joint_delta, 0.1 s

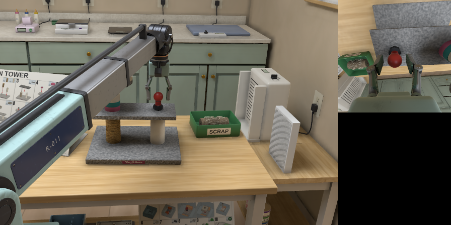R joints 27 99 190 190 0 -99 -23, 790 -378 932, 0 0 -100, 6 100 0, 58. Torso joints 543. Base. Camera -460 -279 1405, 91 -10 -39, -10 -99 3

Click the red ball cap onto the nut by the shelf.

R504523496496500477496528 B500500500
